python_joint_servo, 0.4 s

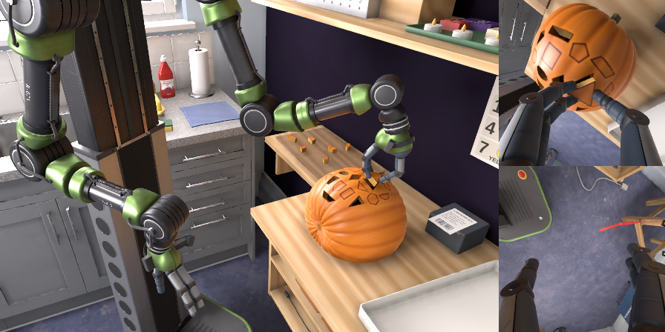R joints -7 -31 117 5 -107 16, 258 -204 67, 30 -6 -95, 94 -14 31, 126, tips 0 -75 146, 12 74 147, -12 74 147. L joints 10 14 101 5 -91 167, 539 305 231, -26 3 -96, 96 -5 -26, 21, tips 0 23 146, 12 -16 146, -12 -12 148. Torso joints 815. Base. Camera 728 -598 778, -48 71 -52, 84 55 -1
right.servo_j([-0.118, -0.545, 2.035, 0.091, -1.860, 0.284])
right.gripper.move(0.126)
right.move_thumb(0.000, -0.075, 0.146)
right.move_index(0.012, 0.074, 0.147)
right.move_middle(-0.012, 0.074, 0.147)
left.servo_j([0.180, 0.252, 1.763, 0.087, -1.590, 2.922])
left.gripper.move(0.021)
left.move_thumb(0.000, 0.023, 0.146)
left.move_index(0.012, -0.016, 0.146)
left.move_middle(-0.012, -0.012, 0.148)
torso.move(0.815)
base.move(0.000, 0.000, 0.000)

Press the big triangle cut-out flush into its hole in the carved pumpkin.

left.servo_j([0.181, 0.247, 1.763, 0.087, -1.585, 2.921])
left.gripper.move(0.006)
left.move_thumb(0.000, 0.016, 0.144)
left.move_index(0.012, -0.012, 0.144)
left.move_middle(-0.012, -0.004, 0.145)
